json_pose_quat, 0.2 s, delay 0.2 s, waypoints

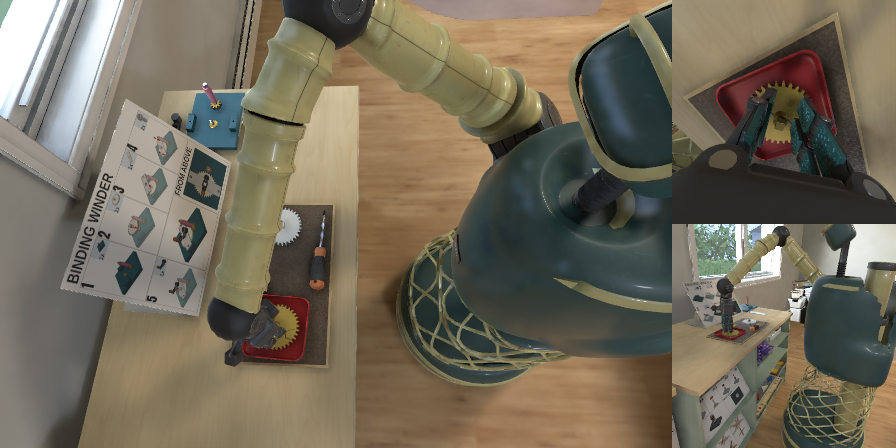R 615 174 801, 0 0 -100, 74 -68 0, 30. Base. Camera 395 270 1668, 8 -37 -93, -100 -2 -8
{"arm": {"position": [0.615, 0.174, 0.801], "rotation": [0.001, 0.916, 0.402, 0.001], "gripper": 0.030}, "base": [0.000, 0.000, 0.000]}

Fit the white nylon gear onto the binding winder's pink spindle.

{"arm": {"position": [0.615, 0.174, 0.819], "rotation": [0.006, 0.918, 0.397, 0.002], "gripper": 0.040}}
